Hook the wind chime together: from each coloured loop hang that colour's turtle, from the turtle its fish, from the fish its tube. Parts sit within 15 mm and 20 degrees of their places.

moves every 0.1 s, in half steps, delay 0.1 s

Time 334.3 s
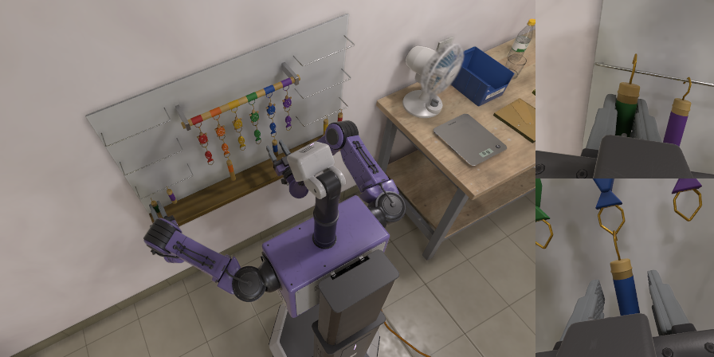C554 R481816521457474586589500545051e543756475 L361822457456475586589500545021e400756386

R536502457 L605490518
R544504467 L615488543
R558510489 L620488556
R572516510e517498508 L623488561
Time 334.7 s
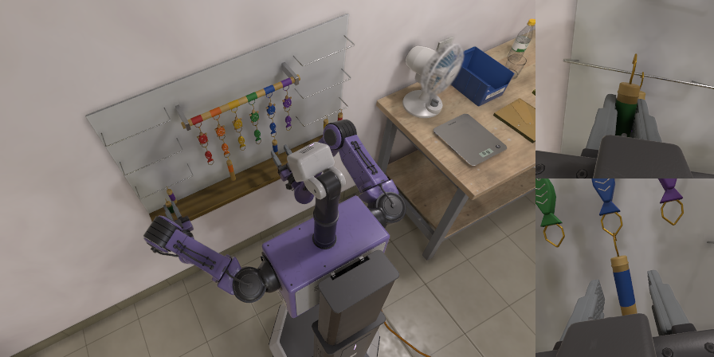C554 R486816514457474586589500545051e541752472 L378820457456474586589500545021e402753387

R585520532e529502515 L623488561
R593522544e539506519 L623488563
R598524549e541510520 L623488563
R599524549 L623488561
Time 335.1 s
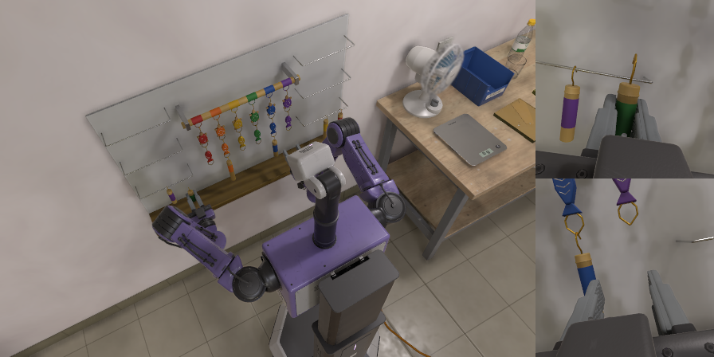C554 R500820518457474586589500545051e545752474 L399818468456474586589500545021e407753396

R601524552 L623486561
R601524552 L623488561e549514554
R599524551 L623488561e552520553
R597524551 L622488561
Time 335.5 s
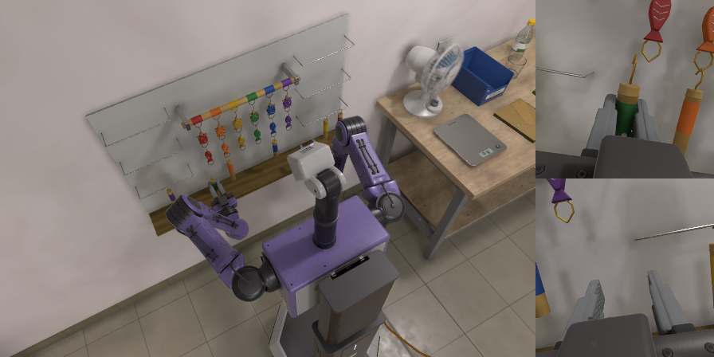C554 R518824527457474586589500545051e552755478 L421816479456474586589500545021e416755406

R596524549 L620488558
R590522545 L618488558
R579518539 L607490551
R564514533 L590490545e547520529
